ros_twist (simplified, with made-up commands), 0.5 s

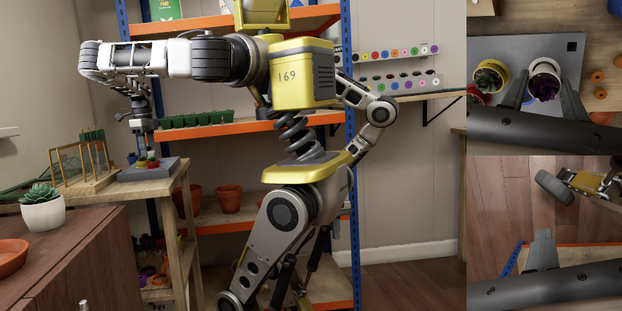R -24 -271 528, -9 11 -99, 64 77 3, 0. L 495 95 892, 0 0 -100, 41 -91 0, 43. Base. Camera -428 761 1033, 62 -77 -17, -78 -61 -10

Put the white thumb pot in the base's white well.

right_twist: {linear: {x: 0.000, y: 0.000, z: 0.000}, angular: {x: 0.00, y: 0.00, z: 0.00}}
right_gripper: {position: 0.000}
left_twist: {linear: {x: 0.001, y: 0.000, z: -0.038}, angular: {x: 0.00, y: 0.00, z: 0.00}}
left_gripper: {position: 0.041}
cmd_vel: {linear: {x: 0.000, y: 0.000}, angular: {z: 0.000}}
